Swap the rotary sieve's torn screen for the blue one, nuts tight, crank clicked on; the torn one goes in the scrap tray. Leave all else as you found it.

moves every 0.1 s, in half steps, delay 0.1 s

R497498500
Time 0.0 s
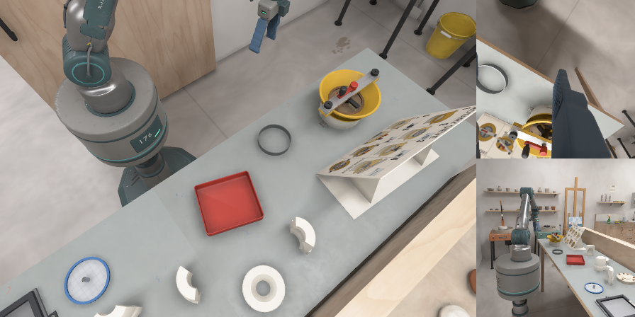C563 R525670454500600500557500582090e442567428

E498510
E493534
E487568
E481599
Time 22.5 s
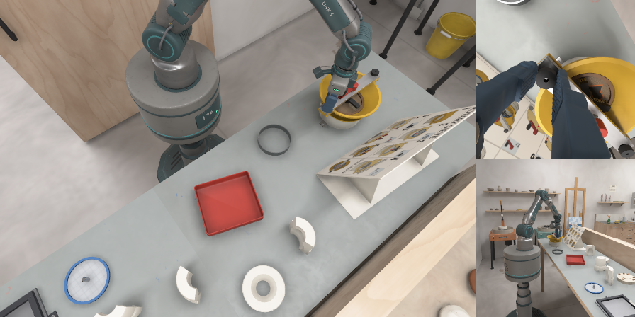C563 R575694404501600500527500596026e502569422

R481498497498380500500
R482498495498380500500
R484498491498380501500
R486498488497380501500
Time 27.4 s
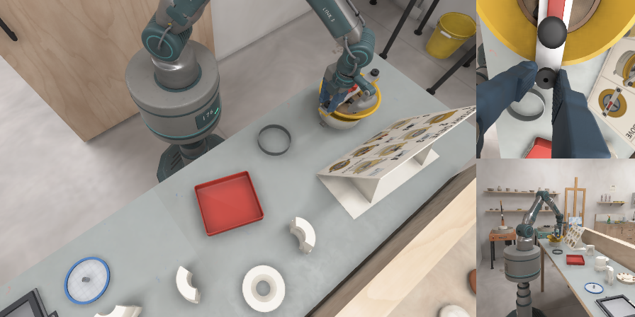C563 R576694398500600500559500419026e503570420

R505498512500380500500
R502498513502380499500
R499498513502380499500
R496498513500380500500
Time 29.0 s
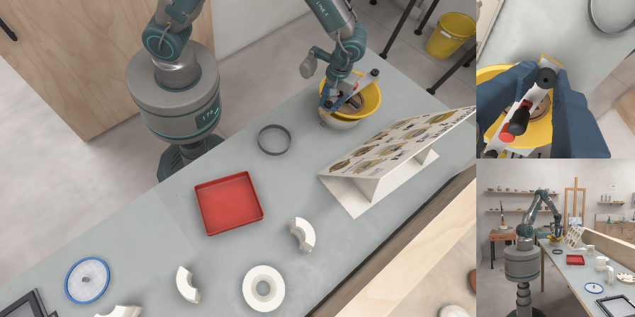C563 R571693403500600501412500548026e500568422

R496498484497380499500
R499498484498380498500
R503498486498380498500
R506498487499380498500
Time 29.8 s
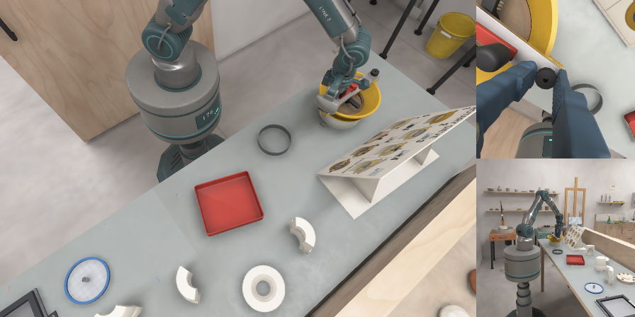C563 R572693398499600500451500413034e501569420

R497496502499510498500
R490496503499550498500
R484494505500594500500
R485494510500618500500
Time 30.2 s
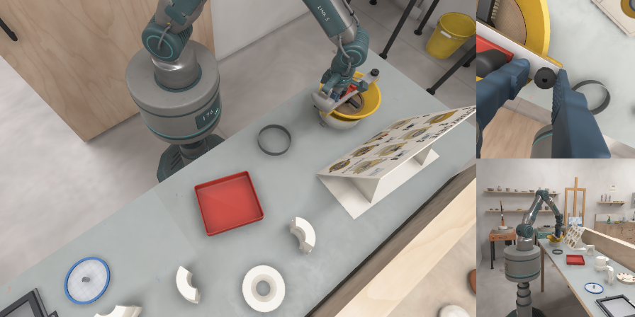C563 R571693398500600500431500428036e500568420

R489496514500622500500
R494498517500620500500
R498498516500620500500
R502498516502620500500
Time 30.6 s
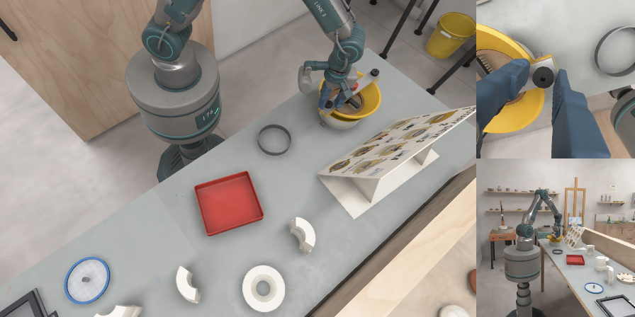C563 R570693401500600499400500509036e499567421

R505498515502620500500
R509498514500620500500
R511498511500620500500
R512498507501620498500
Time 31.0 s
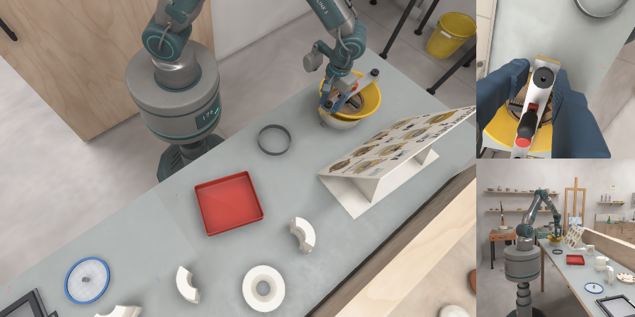C563 R571693404500600499445500583036e500567423

R513498502501620498500
R515496499502620500500
R516496496502620500500
R512498491500620500500
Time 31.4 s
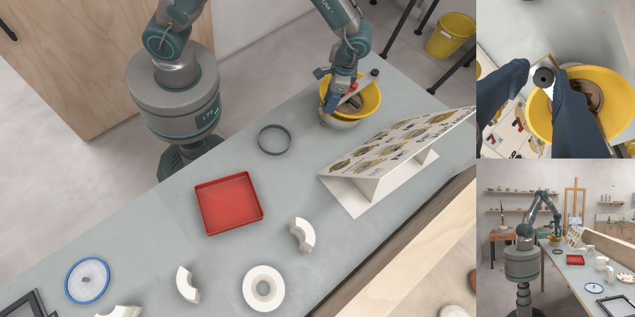C563 R575693405499600500531500595036e502569423

R510498489500620500500
R507496487499620498500
R504496483498620499500
R500496482501620498500
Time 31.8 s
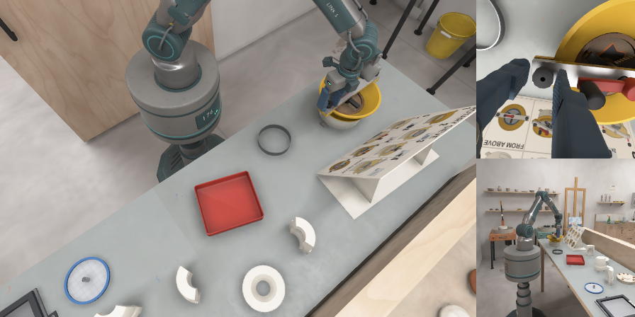C563 R578693402499600500593501536036e504571422

R496498483500622498500
R492498484500620500500
R489498486500620500500
R484498490500620500500
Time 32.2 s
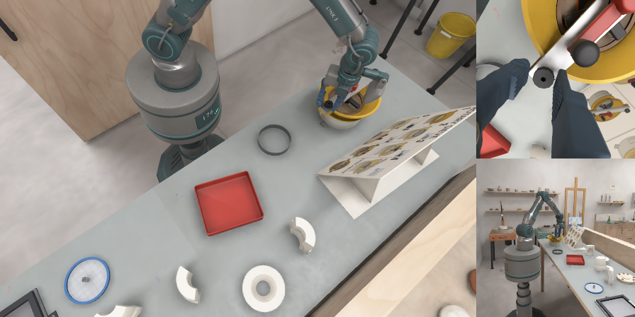C563 R577693399500600501586500449036e504571420

R482500493500612500464
R487498497500570500500
R494498499500526500500
hold
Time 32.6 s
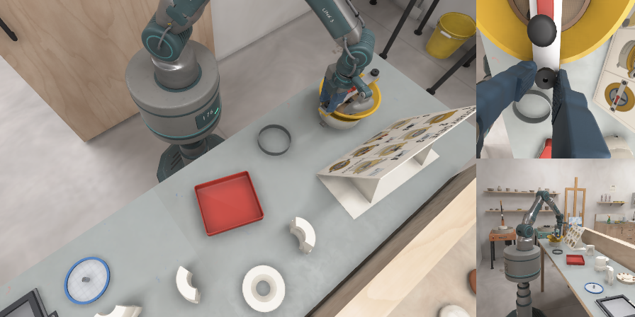C563 R575693398500600500537500407027e502570419

R498496499
hold
hold
R503496503500450500500
R506496507500400500500
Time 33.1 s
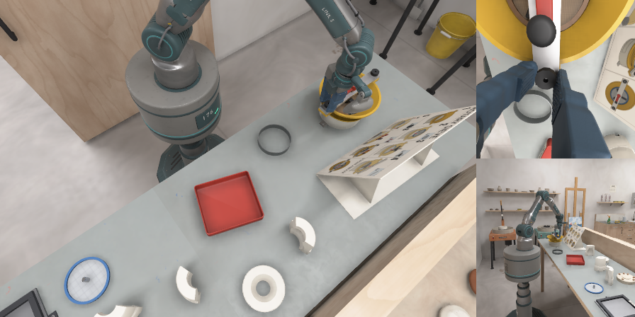C563 R575693398500600500540500408026e502570419

R506496510500380500500
R505496512500380500500
R502496513500380500500
R499496513500380500500
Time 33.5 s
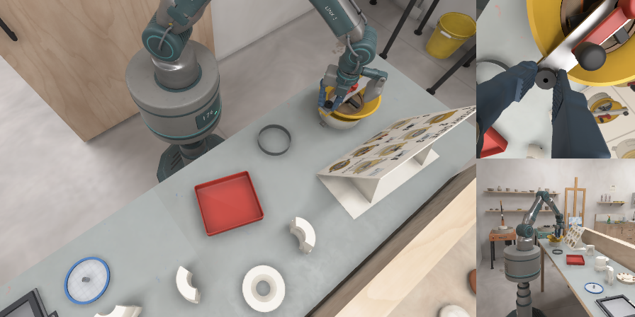C563 R577693400500600500596500473026e503571420

R494496513500380500500
R491496514500380500500
R488496511500380500500
R486496508500380500500
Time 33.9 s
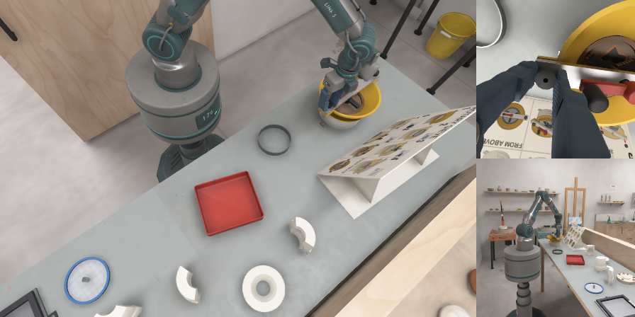C563 R577693403500600500581500559026e503570422

R485496508500380500500
R483496504500380500500
R483496501499380503500
R483496497498380502500
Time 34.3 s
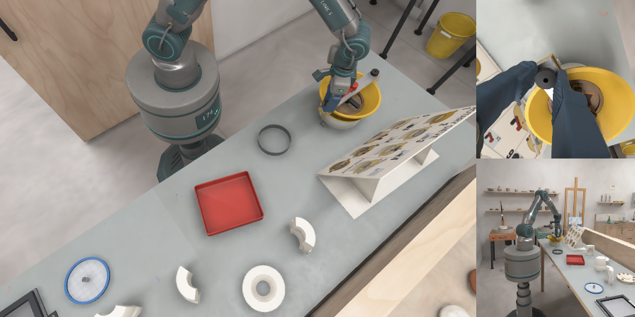C563 R574693404501600500505500600026e501569423

R484496495500380500500
R484496491498380499500
R488496489497380501500
R489496488497380500500
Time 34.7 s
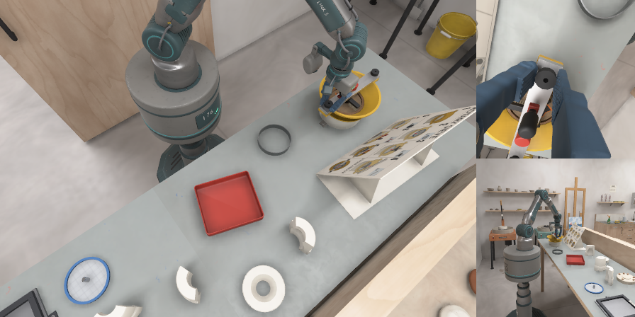C563 R571693403500600501425500566026e500568422

R492496486497378500500
R496496484497378499500
R499496484498380498500
R503496486498380498500
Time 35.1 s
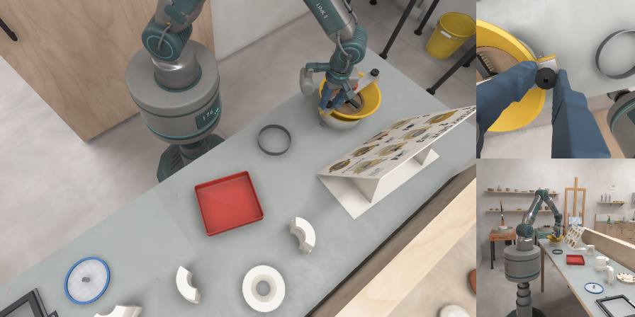C563 R570693400499600501402499482026e500568421

R504498487499380498500
R506498490498388499500
R504494496499430499500
R500492497
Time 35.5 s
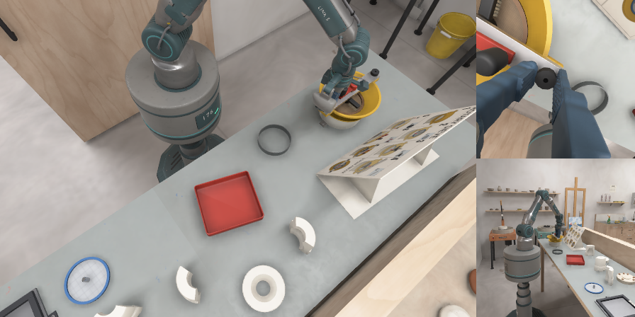C563 R572693398500600500447500415026e500569420

R497492499
R497496499500500500500
hold
hold
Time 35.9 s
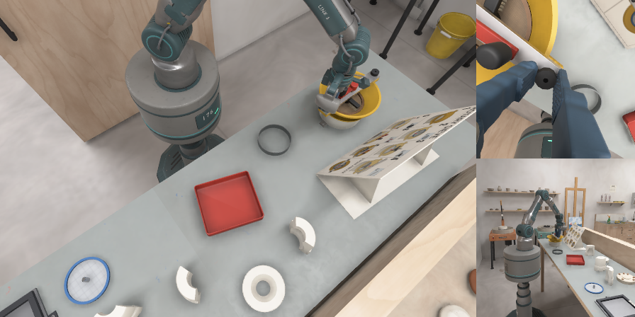C563 R572692398500600500451500413026e500568420

hold
hold
R496496500
R496494500
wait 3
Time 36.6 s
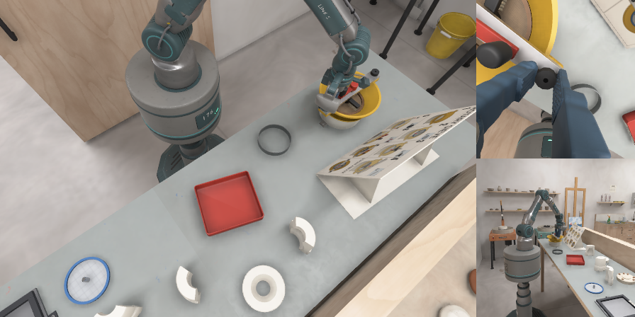C563 R572692398500600500450500413026e500568420

R497486499
R495470499502504499500
R490450494502530499500
R483440487500556500500
R469458470500574500500
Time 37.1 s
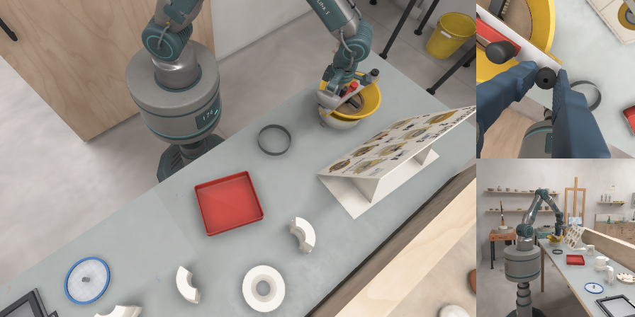C563 R571687397501600500443500418026e497566421

R455490454501584501500
R452532448502594501500
R456562452499602502500
R465584467499606502500
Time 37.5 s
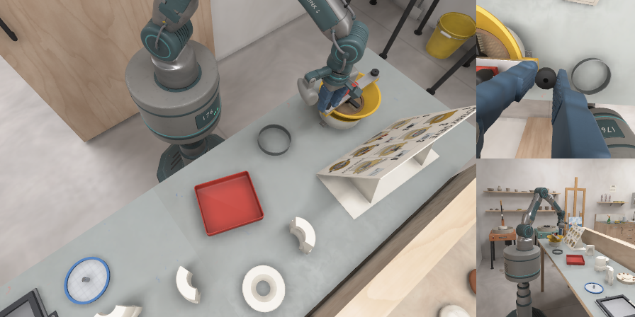C563 R564684389501600500406501466026e492563418

R477592479500608500500
R485596487500608500500
R490598492498608501500
R493598495498606501500
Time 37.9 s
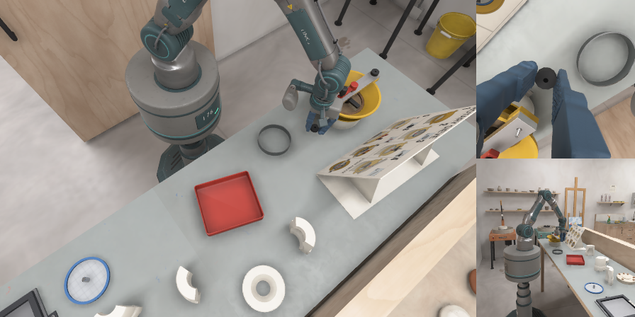C563 R559704383500600500410500544026e499570411

R496590498499598498500
R496568499500570497500
R496544500501538498500
R497524501501516498500
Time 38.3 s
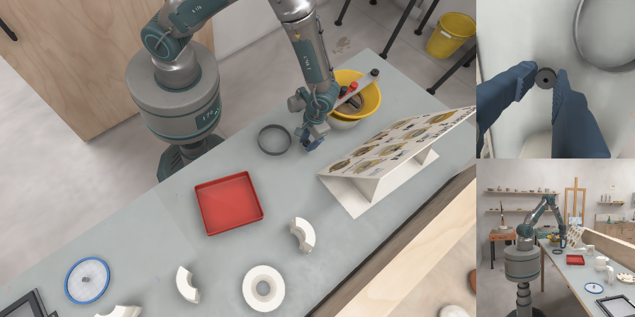C563 R558723383499600500458500591026e509580406

R500512500
hold
R497498501
hold
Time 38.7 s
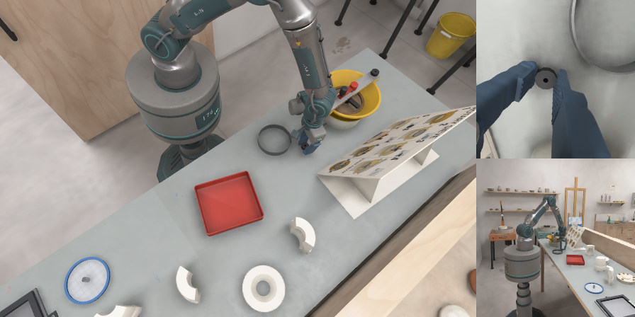C563 R558727383500600500465500594026e511582405

hold
hold
hold
R498496499500500500512
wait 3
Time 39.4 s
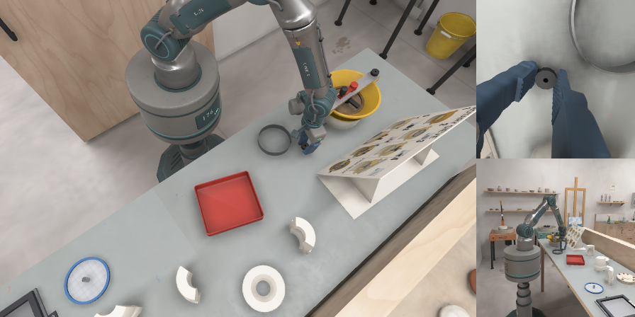C563 R558727383500600500465500594029e510582405

hold
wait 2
R497472503
R497444508500502500500
R499412508498518499500
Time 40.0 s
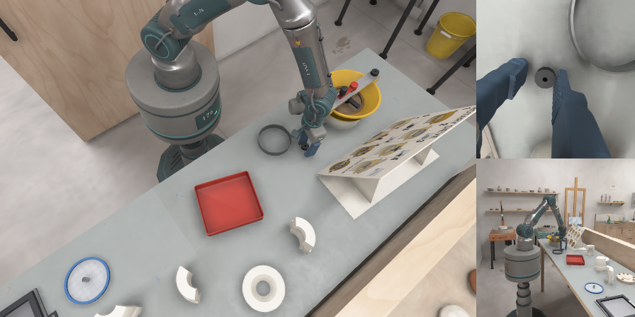C563 R558725383500600500465500594038e509581405

R502394507500540500500
R508384509502568501500
R516384513502590500500
R527388522500602502500
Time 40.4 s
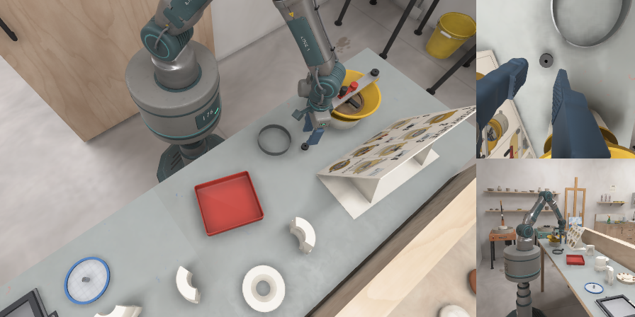C563 R559704384500600500493500600038e499570412

R538394532500604502500
R551406540502602499500
R561422549502600499500
R572442559501602502500
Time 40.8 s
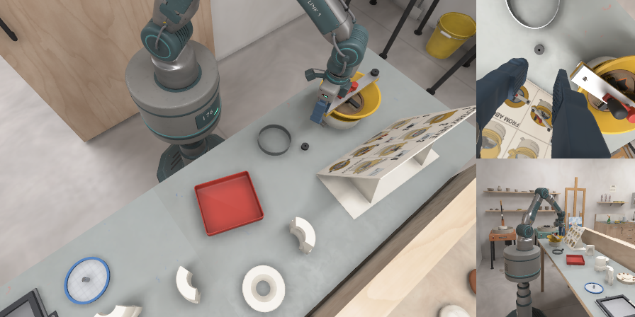C563 R567682390500600500563500578038e492564419

R583462566502602501500
R589484570501602498500
R591498571501602498500
R590506573502604498500
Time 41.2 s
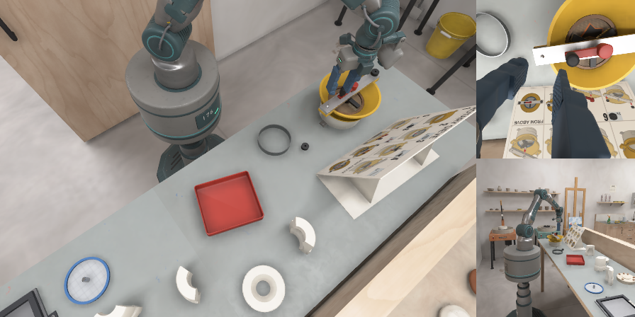C563 R584674404499600500599501513038e500568424

R589512572502604498500
R590514571501604498500
R588514570500602500500
R581518564500594500500
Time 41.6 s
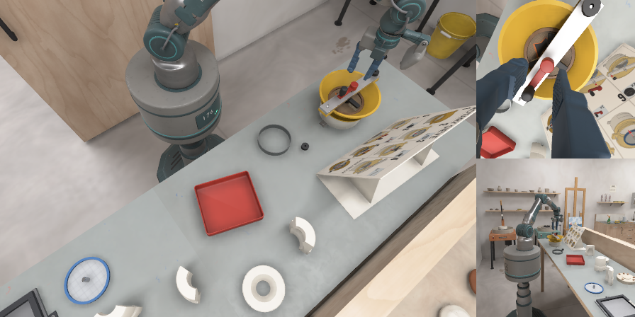C563 R604676419500600500580500440038e514579429

R571522555500584497500
R548520540500562496500
R525516524501540498500
R510512509501522498500
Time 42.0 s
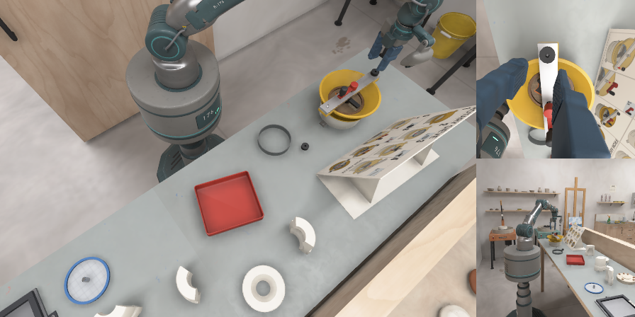C563 R619681431499600500531500405038e526592434

R503508503500512498500
R498502500
hold
hold
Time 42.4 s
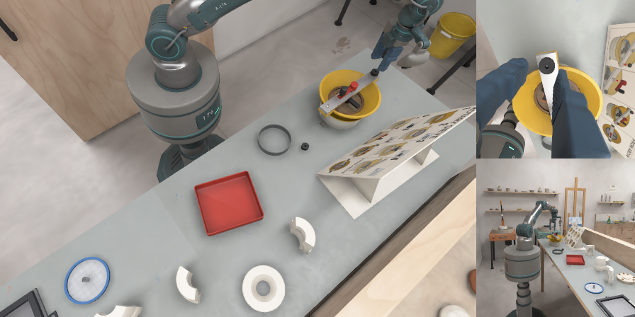C563 R621683433500600500520500402038e528595435

hold
R498520500
R498542498
R498548500
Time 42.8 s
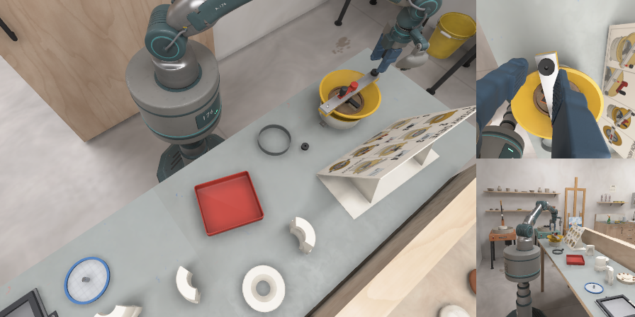C563 R621686433500600500520500402038e528595435

R497534504
R495520505
R495510503
R498502502
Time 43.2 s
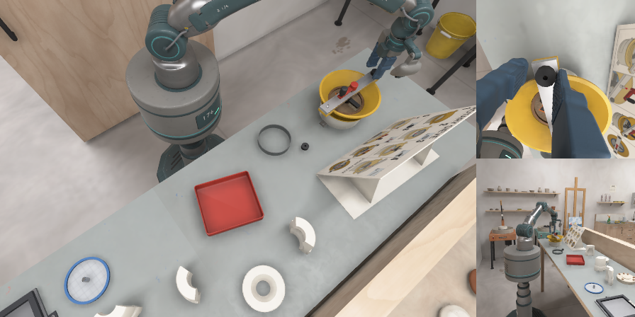C563 R621694433500600500520500402038e530598435

hold
hold
R496496499500500500462
hold
hold
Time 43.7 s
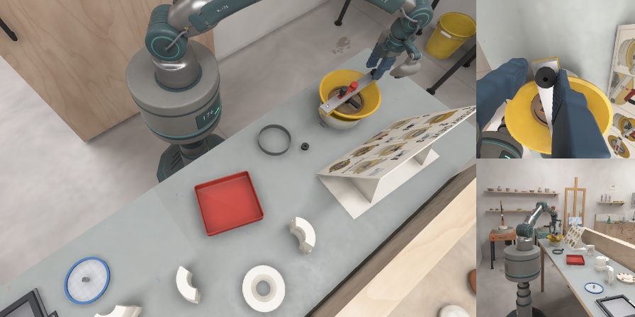C563 R621694433500600500520500402038e530598435

hold
hold
hold
R504496503502452500500
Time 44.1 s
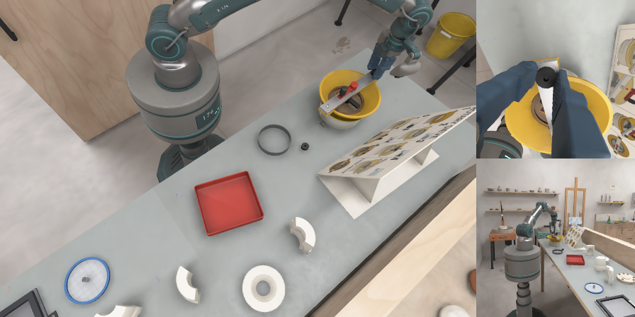C563 R621694433500600499520499402026e530598436

R509496506502402500500
R509496510503380499500
R507496511503380499500
R504496513503380500500
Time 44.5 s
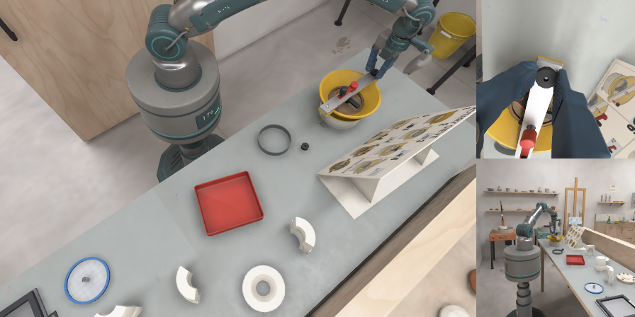C563 R623694434500600499570500429026e531600436

R501496513502380499500
R497496516502380499500
R494496515502380500500
R491496513502380500500
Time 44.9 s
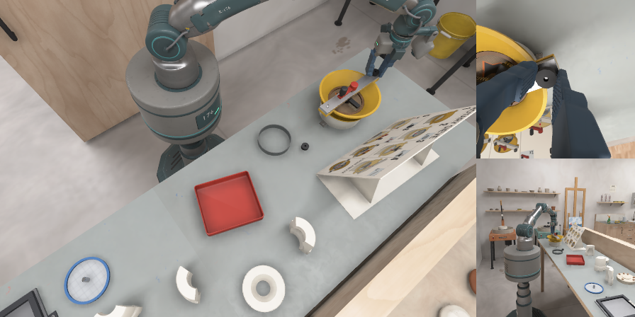C563 R624694437500600499599500511026e532601437

R487496513502380501500
R485496509500380500500
R485496507500380500500
R482496505501380502500
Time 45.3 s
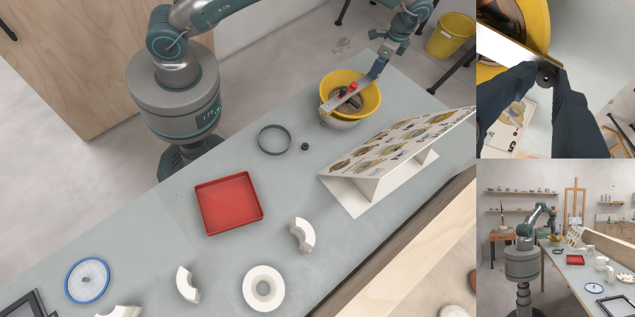C563 R623694439501600500554500584026e531599438

R481496501499380503500
R481496496498380500500
R482496494498380500500
R484498490497380501500
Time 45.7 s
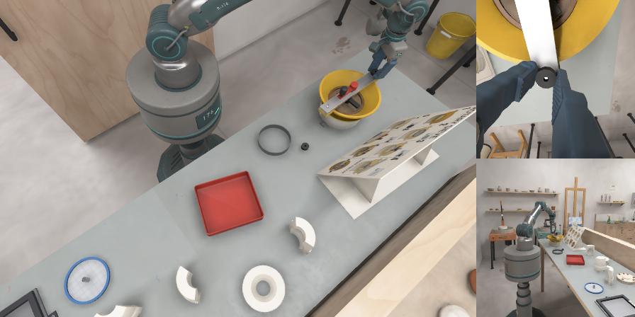C563 R620694440500600500467500595026e529596438

R486498489497380501500
R488498486497380500500
R492498484497380499500
R496498484497380499500
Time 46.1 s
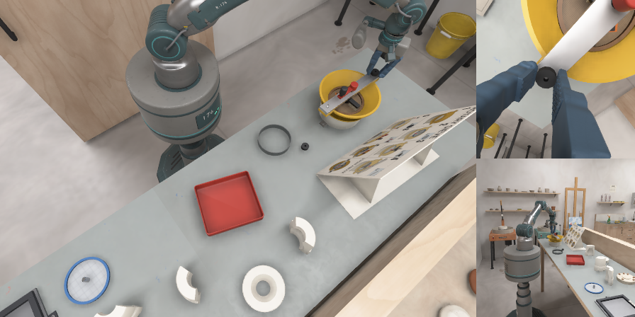C563 R617694438500600501406499534026e528595437

R500496484498380498500
R504496484498380498500
R506496487499380497500
R509496489499380497500
